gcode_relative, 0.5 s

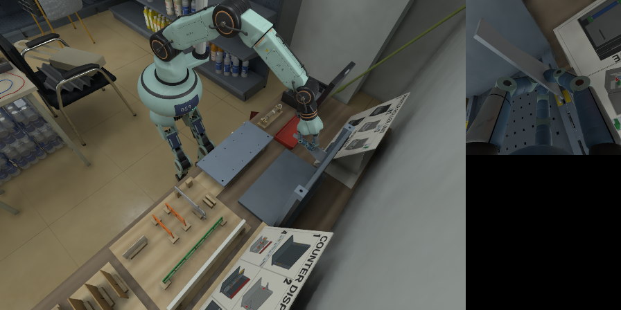R 674 204 147, 41 8 -91, 72 58 38, 0, tips 0 -6 145, 9 3 146, -4 2 146. Base. Camera 872 -450 898, -40 41 -82, 65 75 5

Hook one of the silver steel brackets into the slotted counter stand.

G91 G1 X0.0 Y0.0 Z0.0 A0.0 B0.0 C0.0 S41.8
M100 (thumb) 0.0 -41.6 15.9
M100 (index) 45.4 25.7 24.1
M100 (middle) -48.9 28.3 25.9
